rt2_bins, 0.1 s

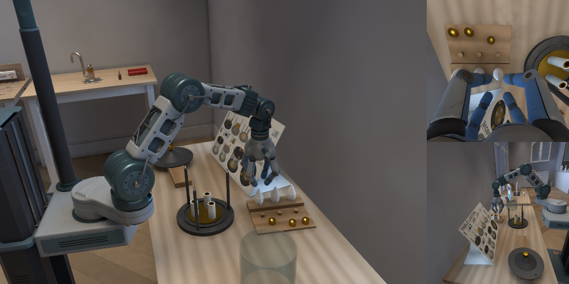R 597 65 129, -1 0 -100, -69 72 0, 40, tips 0 -29 157, 30 0 157, 0 29 157, -29 0 157. Base. Camera 307 -974 785, 12 90 -43, 99 -15 -5

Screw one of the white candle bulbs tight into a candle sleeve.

0 128 128 127 128 128 128 191 128 128 128 128 128 128 128 128 128 128 128 128 128 128 128
